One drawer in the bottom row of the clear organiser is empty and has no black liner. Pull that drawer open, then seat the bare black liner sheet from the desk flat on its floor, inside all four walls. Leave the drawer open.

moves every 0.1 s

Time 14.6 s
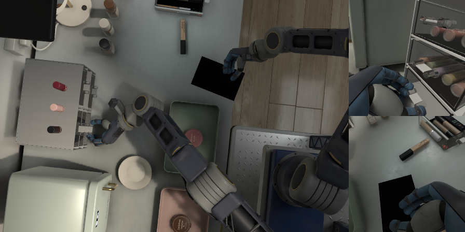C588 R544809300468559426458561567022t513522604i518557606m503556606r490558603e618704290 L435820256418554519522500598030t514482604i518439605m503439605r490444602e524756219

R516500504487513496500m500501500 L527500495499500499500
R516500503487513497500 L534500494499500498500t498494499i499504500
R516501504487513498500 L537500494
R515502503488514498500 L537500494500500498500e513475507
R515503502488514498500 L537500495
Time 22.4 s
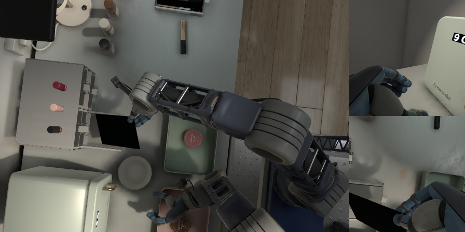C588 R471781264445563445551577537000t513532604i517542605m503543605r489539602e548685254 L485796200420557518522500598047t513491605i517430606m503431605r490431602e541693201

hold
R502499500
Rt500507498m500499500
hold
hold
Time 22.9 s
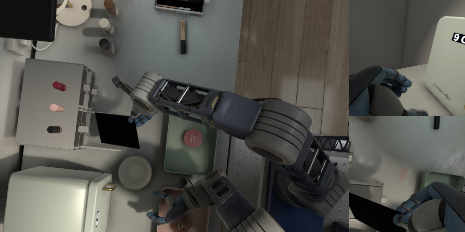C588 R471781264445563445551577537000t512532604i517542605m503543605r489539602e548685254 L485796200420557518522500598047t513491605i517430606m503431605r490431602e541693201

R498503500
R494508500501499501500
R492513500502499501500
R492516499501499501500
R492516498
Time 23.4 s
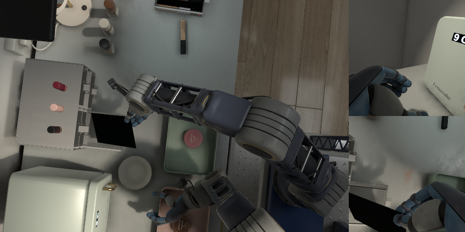C588 R467787264445563445550578539000t512532604i517543605m503543605r489539602e544688255 L485796200420557518522500598047t513491605i517430606m503431605r490431602e541693201

R494514496
R496513495
R497513496500501501500
R498514499498502501500
R500514501496503501500
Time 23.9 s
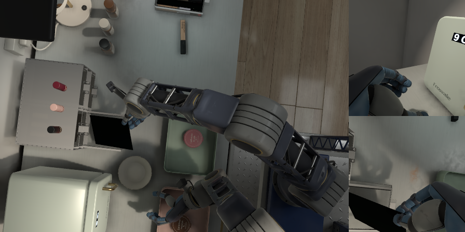C588 R465795262443561445550579536000t512532604i517543605m503543605r489539602e540693257 L485796200420557518522500598047t513491605i517430606m503431605r490431602e541693201

R502510502496503502500
R503506502496503502500m501498499
R502502501
hold
hold
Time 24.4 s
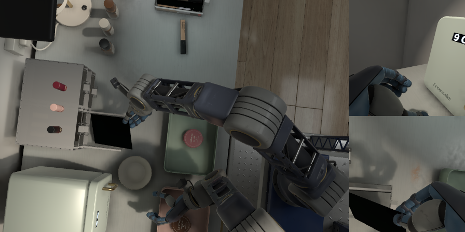C588 R465798263440558444550581531000t512532604i517543605m504543605r489539602e540695261 L485796200420557518522500598047t513491605i517430606m503431605r490431602e541693201

R498503500499500502500
R495507500498501504500
R492510501497501506500
R489511502497501508500
R487510502498501507500
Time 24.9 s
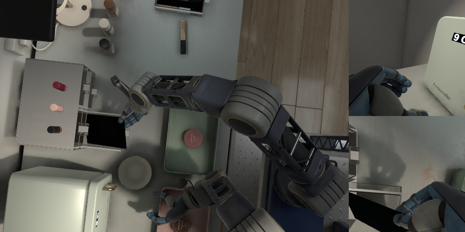C588 R460803264434549443542587526000t512532604i517543605m504543605r489539602e539700266 L485796200420557518522500598047t513491605i517430606m503431605r490431602e541693201

R487507501498501505500
R488505501496502503500
R491504502494503501500
R494504502491504498500e498515512
R496503501489505496500e498516512
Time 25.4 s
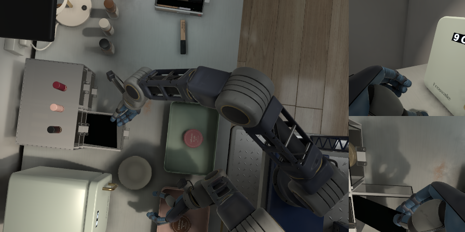C588 R454806265430542441542590514000t512532604i517543605m504543605r489539602e537707272 L485796200420557518522500598047t513491605i517430606m503431605r490431602e541693201

R497503500488506496500
R497504501489506496500
R498503501491505496500
R499502500493503497500
hold
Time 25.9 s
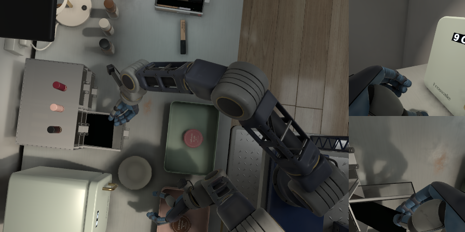C588 R453808265428537441549587495000t512532604i517542605m504543605r489539602e535714276 L485796200420557518522500598047t513491605i517430606m503431605r490431602e541693201

R500500499499501500500
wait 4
Rt500503499i500498499m500499499
Rt499500500i500499500m500499500
R500498500t500498500i500502500m500502500r500502500
Rt500496500i500504500m500505500r500505500
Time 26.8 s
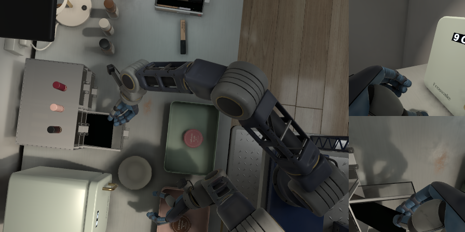C588 R453808265428536441549587494000t512531605i517543605m504543605r489539602e535715276 L485796200420557518522500598047t513491605i517430606m503431605r490431602e541693201

Rt500494500i500512501m500509500r500511500
Ri500509500
Rt500498500i500505500
Rr500506500
R502499500r500504500
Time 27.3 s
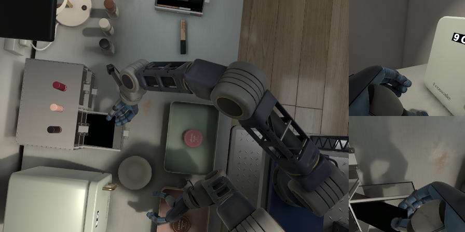C588 R453808265428536441549587494014t512526605i517552605m504552605r489550602e535715276 L485796200420557518522500598047t513491605i517430606m503431605r490431602e541693201

R502498501
R503498504
R505498508
R507498511t500498500i500502500m499502500r500502500
R509497513
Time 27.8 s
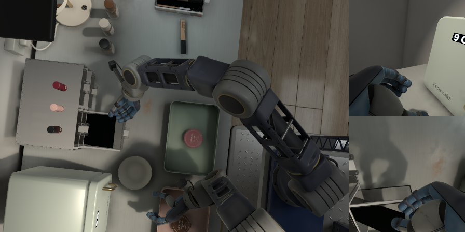C588 R454807268428536441549587494014t512526605i517552605m504553606r489553602e537715278 L485796200420557518522500598047t513491605i517430606m503431605r490431602e541693201

R512495514t500495500i500506500m500505500r500505500
R516492515
R522487515t501492500i500508500m500508500r500508500
R526482513
R530477511t500492500i500507500m500508500r500508500
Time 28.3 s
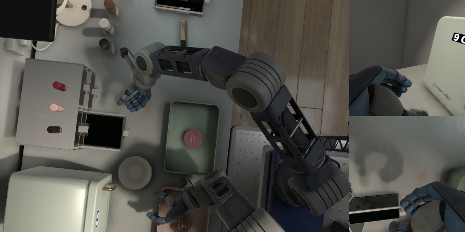C588 R464802277428536441549587494030t513518605i517561605m503561606r489561602e544709280 L485796200420557518522500598047t513491605i517430606m503431605r490431602e541693201

R533474509r500505500
R529476508
R521482505e518486499
R513489502e511492500
Re504497500
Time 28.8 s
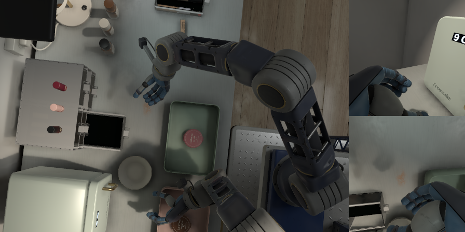C588 R477792281428536441549587494040t512513605i517565605m504566606r489566602e555699279 L485796200420557518522500598047t513491605i517430606m503431605r490431602e541693201

R502498500
hold
hold
hold
hold
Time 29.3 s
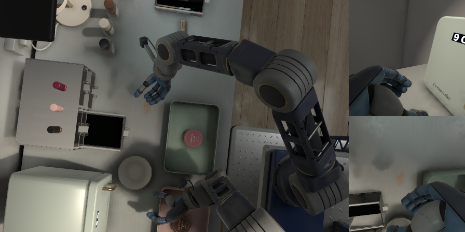C588 R477792281428536441549587494040t512513605i517565605m504566606r489566602e556699280 L485796200420557518522500598047t513491605i517430606m503431605r490431602e541693201

hold
hold
hold
hold
hold
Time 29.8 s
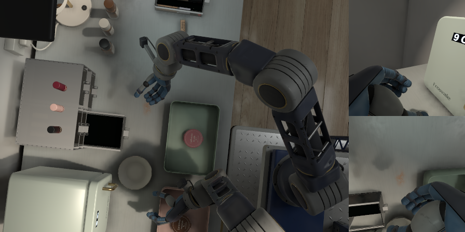C588 R477792281428536441549587494040t512513605i517565605m504566606r489566602e556699280 L485796200420557518522500598047t513491605i517430606m503431605r490431602e541693201

done
